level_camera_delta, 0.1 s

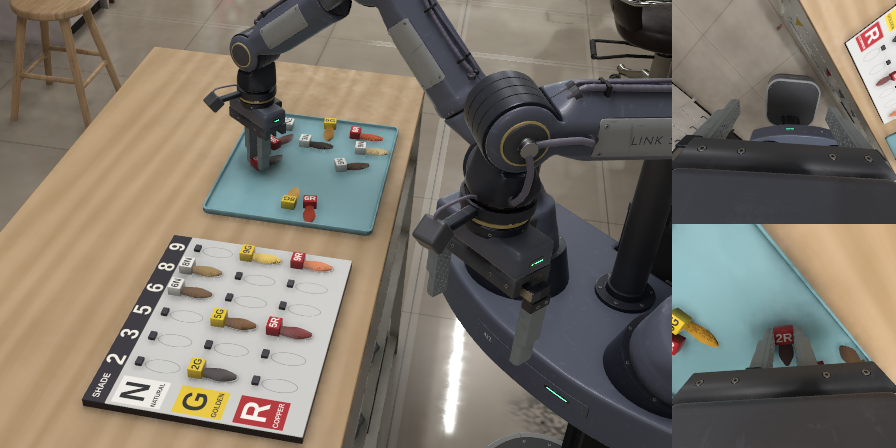R -114 882 1388, 0 100 0, -64 0 77, 23. L 163 595 656, 0 100 0, -59 0 81, 110. Camera 1748, 2 59 80, 100 -3 0

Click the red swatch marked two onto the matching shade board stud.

R501480495500500500477 L500500500
